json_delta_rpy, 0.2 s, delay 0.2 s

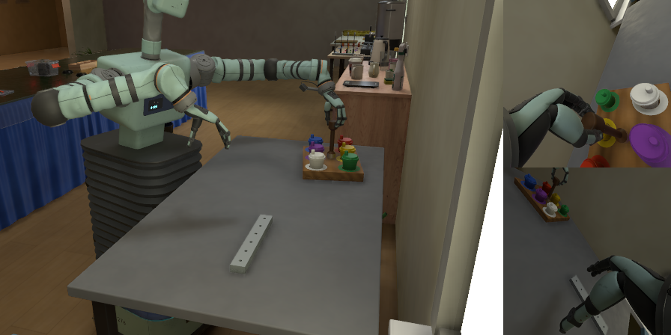R 510 -236 216, 0 0 -100, 82 57 0, 81, tips 13 -10 103, 18 89 104, 3 90 105. L 622 329 166, 0 0 -100, -97 26 0, 25, tips 13 -18 104, 19 -55 105, 6 -56 105. Base. Camera 1241 -1113 575, -52 78 -35, 83 56 0

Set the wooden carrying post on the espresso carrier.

{"left": {"position": {"x": 0.6, "y": -0.7, "z": 0.1}, "rotation": {"roll": -0.3, "pitch": -0.2, "yaw": -19.7}, "grip": 0.13}}
